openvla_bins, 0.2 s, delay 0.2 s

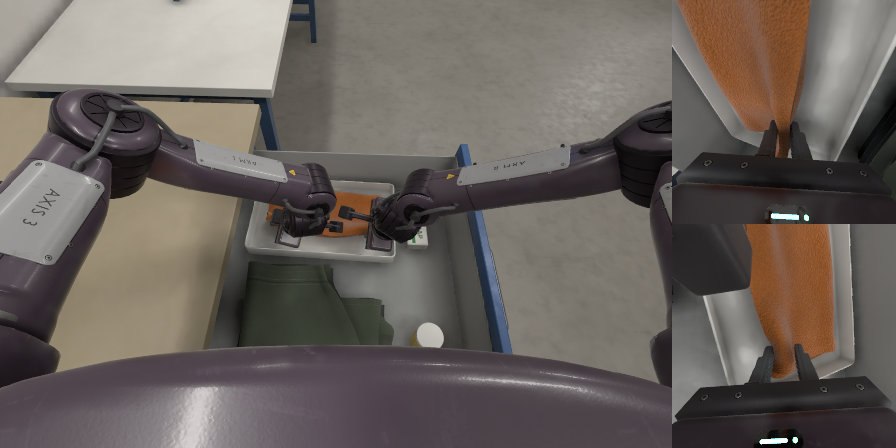R 84 10 786, -13 8 99, 14 -99 10, 30. L -127 -3 794, -34 4 94, -23 97 -12, 17. Base. Head 0 60. Camera 731, 0 -49 -87

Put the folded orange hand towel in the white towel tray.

128 128 128 128 128 128 80 128 128 128 127 128 128 80 128 128 128 128 128
